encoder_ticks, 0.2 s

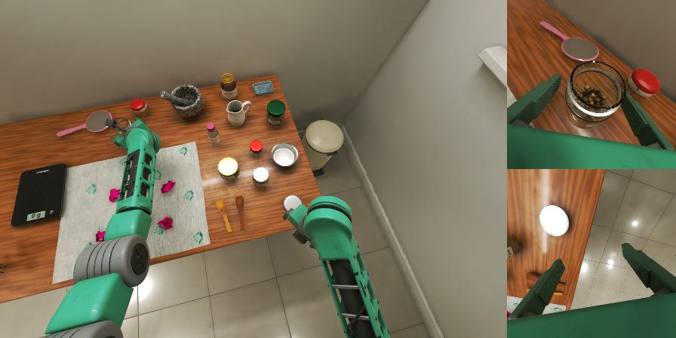R joints -16 -58 70 92 48 -131 112, 296 -146 100, 0 1 -100, -75 -66 -1, 104. L joints 11 39 0 38 109 46 63, 712 511 51, 56 67 -50, 77 -64 0, 104. Torso joints 291. Base. Camera 256 -1 738, 36 -1 -93, -3 -100 0
1862,1392,2841,3095,2596,562,3328,104,2175,2486,2051,2478,3286,2572,2760,104,291,0,0,2048

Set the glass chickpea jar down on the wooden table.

1863,1393,2836,3096,2592,567,3324,104,2155,2368,2125,2600,3331,2647,2651,104,293,0,0,2048
